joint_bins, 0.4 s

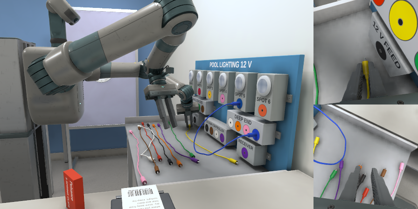R joints 118 25 -117 130 -86 93 -12, 479 -211 161, 16 -47 -87, -94 -33 0, 26. L joints 92 25 -113 85 -113 85 -40, 735 250 19, 27 44 -86, 94 -31 14, 14. Torso joints 644. Base. Camera 259 -982 388, 21 96 -18, 98 -21 0

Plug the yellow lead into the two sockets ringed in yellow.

128 128 128 128 128 128 128 52 140 129 129 133 137 134 126 0 128 128 128 128
